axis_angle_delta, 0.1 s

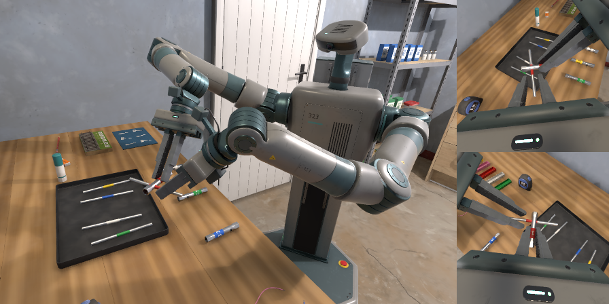R 616 -359 149, 62 0 -79, 0 -100 0, 14. L 651 -318 144, 0 -71 -70, -100 0 0, 28. Camera 1106 14 509, -84 -33 -43, -39 92 4

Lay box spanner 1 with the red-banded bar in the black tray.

right position: 0.0 0.0 0.0; rotation: 0.11 -0.97 -0.20 0.1; gripper: 0.0
left position: 0.0 1.0 0.7
